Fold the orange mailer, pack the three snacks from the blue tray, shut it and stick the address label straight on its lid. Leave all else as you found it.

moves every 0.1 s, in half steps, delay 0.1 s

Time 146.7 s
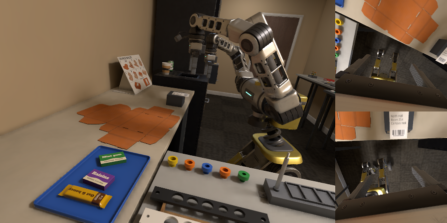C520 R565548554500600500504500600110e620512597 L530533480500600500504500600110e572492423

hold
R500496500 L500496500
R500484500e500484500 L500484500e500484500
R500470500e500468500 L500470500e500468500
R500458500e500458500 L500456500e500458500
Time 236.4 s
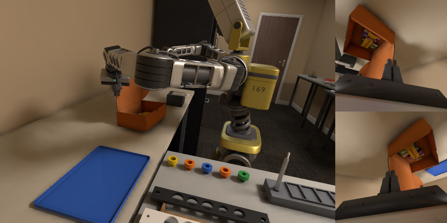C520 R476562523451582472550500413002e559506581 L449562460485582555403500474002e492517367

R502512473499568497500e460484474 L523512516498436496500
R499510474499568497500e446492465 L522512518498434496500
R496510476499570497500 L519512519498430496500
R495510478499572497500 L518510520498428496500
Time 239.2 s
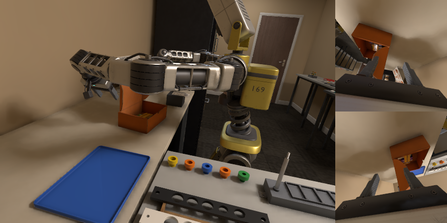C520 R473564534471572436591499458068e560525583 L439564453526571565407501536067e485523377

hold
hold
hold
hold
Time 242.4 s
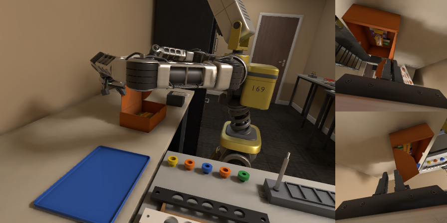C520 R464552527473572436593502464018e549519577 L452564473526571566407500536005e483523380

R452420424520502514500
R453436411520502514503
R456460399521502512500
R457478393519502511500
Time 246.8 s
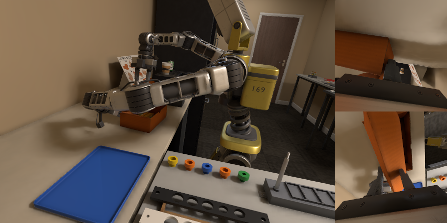C520 R474558483494599488594501466048e526498542 L451592478545550574414500552000e481544394

R536552491524500514500
R534552490524500519500
R528556491520502521500
R523556493517502522505
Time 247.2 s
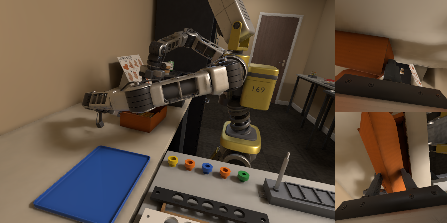C520 R481568480482598505592519467051e526494538 L451592478545550574414500552000e481544394

R516554496513500522500
R511548497509500517500
R508540498e493502484
R505532499498500499500
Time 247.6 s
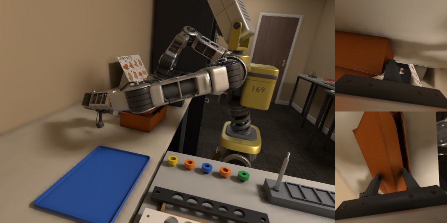C520 R484577479470595512589532468057e525493533 L451592478545550574414500552000e481544394

R505526499495500492500
R505522499495500485500
R511518497494500480500
R515514495494500480519
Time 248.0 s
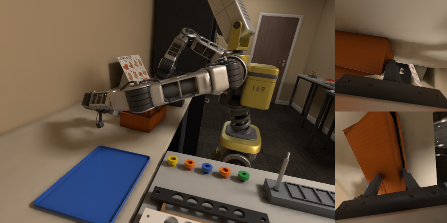C520 R486580479477597509591524468058e524496534 L451592478545550574414500552000e481544394

R512510496495500485500
R505504499
hold
hold
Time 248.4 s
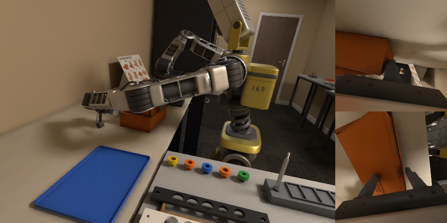C520 R488581478483598507593518467077e524498535 L451592478545550574414500552000e481544394

hold
R505510499496500488500
R508518498494500480500
R507526497491500476500
R504528498492500479500
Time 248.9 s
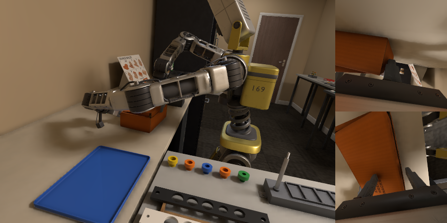C520 R489584478492600504594509467077e523502536 L451592478545550574414500552000e481544394

R501518498495500485500
hold
R500510500499500497500
hold
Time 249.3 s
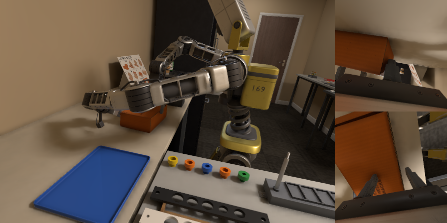C520 R489585478499600501594501466076e522505536 L451592478545550574414500552000e481544395

R502510501499500497503
R502510501499500497503
R500510500
hold
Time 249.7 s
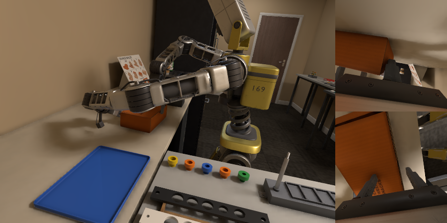C520 R489586478499600501594502466079e522505536 L451592478545550574414500552000e481544395

hold
R501474510 L478480478
R503442523497500498496 L461456453497500501500
R504432551484500504500 L460432431487494506500
R507444577468500511497 L471422424477490512527
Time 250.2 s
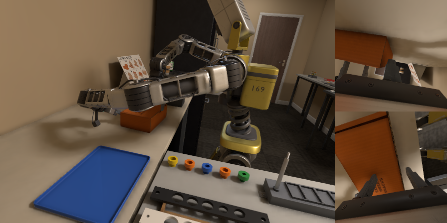C520 R489578481499600499594501466075e526500544 L446586471544552573414500551000e481538391

R509458601457500514500 L478412435464486518500
R510466611454500514500e614530648 L483412462454482522540
R509470613456500515500 L482430506460484520540
R508470610458500515497 L482454538470488515518
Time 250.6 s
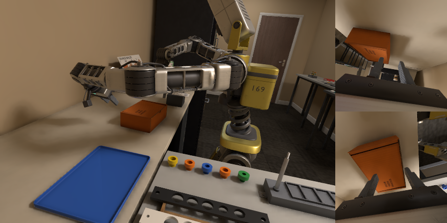C520 R491569502489594469594500466073e549506575 L442568460527575560409500541065e482523383

R507474597465500512500 L487480537484494507500
R505480578472500509500 L496494514493496503500
R503488542482500506500
R501496514
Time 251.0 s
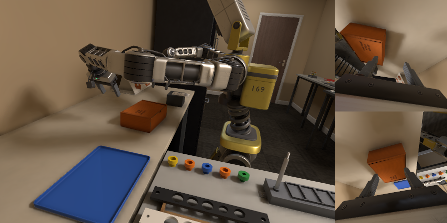C520 R493564521481583447594500466070e567515585 L440563466521582553407500537070e481519387

hold
hold
hold
hold
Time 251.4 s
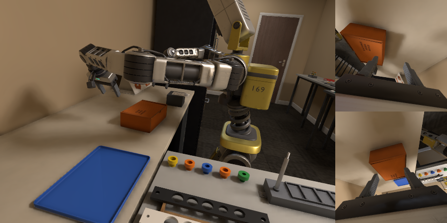C520 R493564521480582446594500466070e567515586 L440564466521582553407500537070e481519387

B496500501
B484500503
B468500505
B454500508
B448500509
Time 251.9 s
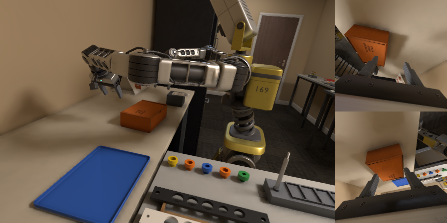C520 R500564517481582446594500467070e576515581 L447564461521582553407500536070e492519381

B450499509
B459499507
B474500504
L496502502
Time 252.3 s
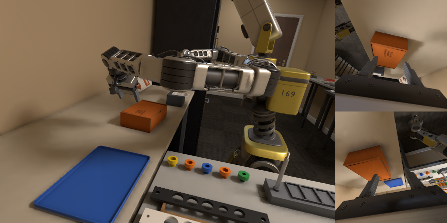C520 R518564508482582446595500469070e590515575 L467563451519582554406500533070e511519373

hold
hold
hold
hold
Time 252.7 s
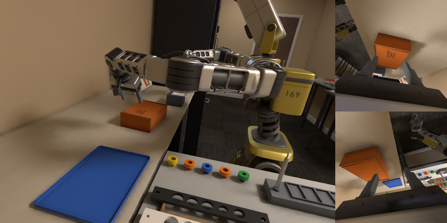C520 R518564508482582446595500469070e590515575 L466564451519582554406500533070e510519373

hold
hold
hold
R516504528512504512494
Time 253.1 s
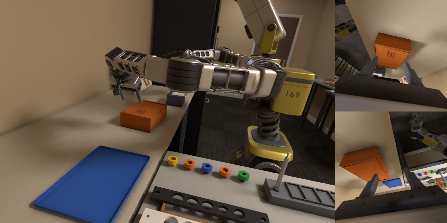C520 R518564508482582446595500469070e590515575 L467564451519582554406500533070e510519373

R533508562523506523486
R549508586533508531500
R553508595537510536492
R554508600538510537500
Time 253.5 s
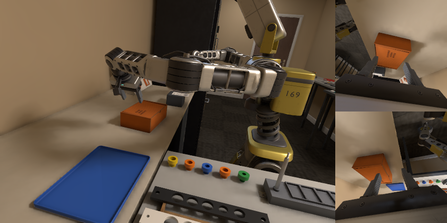C520 R526565521465586462592523467048e611516579 L467564451519582554406500533070e510519373

R554508605540510538491
R540506620540512538500
R526504635540512538492
R530504644540512538500e626536457
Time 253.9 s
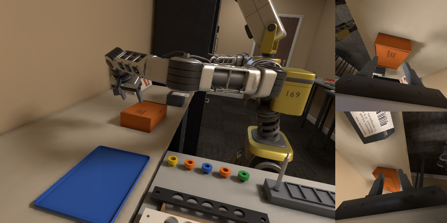C520 R536567545439579490578556471031e639524577 L467564451519582554406500533070e510519373

R541508637541510536495e619538446
R548528599534510532500e600534443
R544548555525508524500
R531558511513504513500
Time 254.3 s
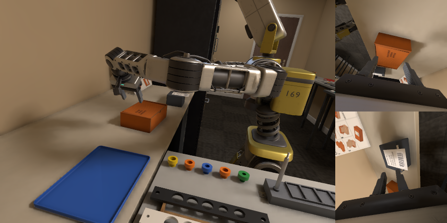C520 R544571569422561514559579485026e660530565 L467564451519582554406500533070e510519373

R515554486
R505534484502500501500
hold
hold
